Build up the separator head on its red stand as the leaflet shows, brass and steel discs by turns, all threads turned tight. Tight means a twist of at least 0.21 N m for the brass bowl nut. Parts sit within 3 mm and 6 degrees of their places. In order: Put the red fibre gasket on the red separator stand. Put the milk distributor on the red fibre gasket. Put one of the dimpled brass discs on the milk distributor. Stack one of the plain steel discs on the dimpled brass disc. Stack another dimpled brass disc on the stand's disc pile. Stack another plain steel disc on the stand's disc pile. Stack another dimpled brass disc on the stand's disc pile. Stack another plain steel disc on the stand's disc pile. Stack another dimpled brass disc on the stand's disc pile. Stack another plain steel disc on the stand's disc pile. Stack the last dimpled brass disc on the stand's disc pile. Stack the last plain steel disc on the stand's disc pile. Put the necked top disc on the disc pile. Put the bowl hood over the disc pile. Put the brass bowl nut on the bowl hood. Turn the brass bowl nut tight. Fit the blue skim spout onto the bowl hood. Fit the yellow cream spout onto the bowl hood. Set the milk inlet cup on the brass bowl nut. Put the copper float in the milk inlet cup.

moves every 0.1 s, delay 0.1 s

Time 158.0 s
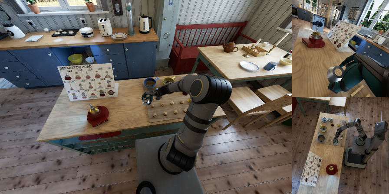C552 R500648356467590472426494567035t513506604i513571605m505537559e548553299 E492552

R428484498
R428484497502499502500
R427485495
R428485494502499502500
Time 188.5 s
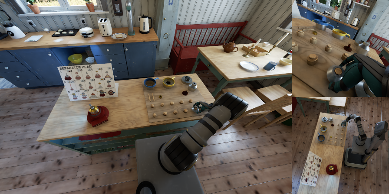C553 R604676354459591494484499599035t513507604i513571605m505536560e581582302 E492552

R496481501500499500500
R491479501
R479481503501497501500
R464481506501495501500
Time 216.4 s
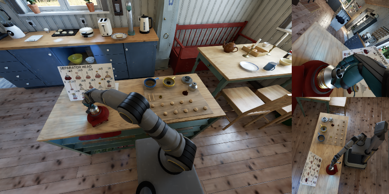C552 R404645342500599510407497535031t513516605i520559606m506560605e491568293 E492552

Ri500501500
Rt500501500
Ri500499500
R501498500
R501493500
R501486500
R501478500
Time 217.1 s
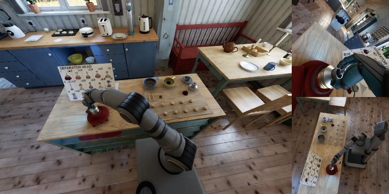C552 R404645342500599510407497535036t513515604i520563606m506563605e491568292 E492552

R501472500
R501469500
R501470501
R501478501
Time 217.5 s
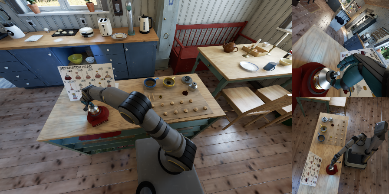C552 R404637342500599510407496535036t513515604i520563606m506564605e493566291 E492552

hold
hold
hold
hold
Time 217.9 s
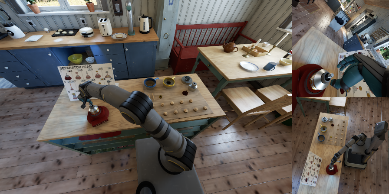C552 R404631342500599510407497535036t513515604i520563606m506564605e494564291 E492552

B500499500
B500490500
B500475500
B500459500
B501450500
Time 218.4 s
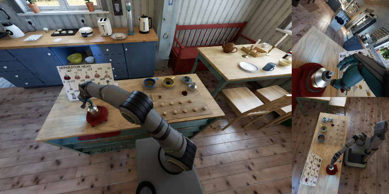C552 R405632342501599510407497535036t513515604i520563606m506564605e497564291 E492552

B501450500
B500460500
B500477500
hold
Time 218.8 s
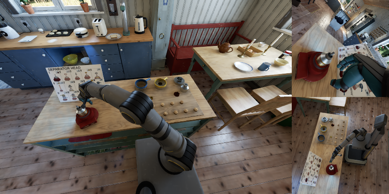C552 R404634344500599510407496537036t513515604i520563606m506564605e492567291 E492552

hold
hold
hold
R503498501
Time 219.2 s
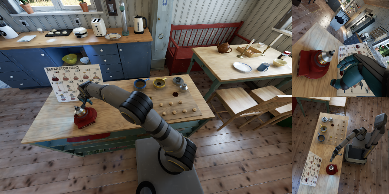C552 R406632343500599510407497536036t513515604i520563606m506564605e495565291 E492552

R509497503500501500500t500495500i500505500m500505500
R518495507500503500500
R535495513499506501500
R549497518499509501500
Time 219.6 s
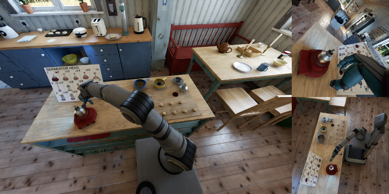C552 R408632343500599510407497537042t513512605i520567606m506567605e496564291 E492552

R561500522499511501500
R567502524499512500500
R570504525499512500500
R570505525499512500500
